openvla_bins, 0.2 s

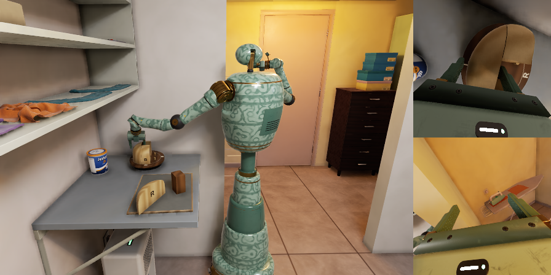R 341 -567 1984, -94 -3 35, 35 -12 93, 110. L -471 61 1718, -8 78 62, 99 -2 15, 78. Base. Camera 718, -1 -95 -31

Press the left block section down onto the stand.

128 128 128 128 128 128 255 128 103 119 128 128 128 181 128 128 128
